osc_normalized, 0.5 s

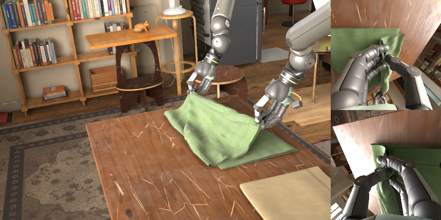R 546 -311 870, 57 1 -82, -82 -2 -57, 0, tips 0 2 140, 23 -8 140, 0 17 149, -23 -6 141. L 459 115 918, 53 -12 -84, 85 12 52, 0, tips 0 6 143, 23 -4 145, 0 -12 147, -23 -6 145. Base. Camera 1026 1182 1509, -21 -89 -41, -96 27 -8

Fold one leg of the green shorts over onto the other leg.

[-0.184, -0.002, -0.134, -0.005, -0.170, -0.006, 1.00, 0.000, 0.000, 0.000, 0.000, 0.000, 0.000, 0.000, 0.000, 0.000, 0.000, 0.000, 0.000, -0.311, 0.005, -0.259, -0.063, -0.146, 0.020, 1.00, 0.000, 0.000, 0.000, 0.000, 0.011, 0.000, 0.000, 0.000, 0.000, 0.000, 0.000, 0.000, 0.000, 0.000, 0.000]
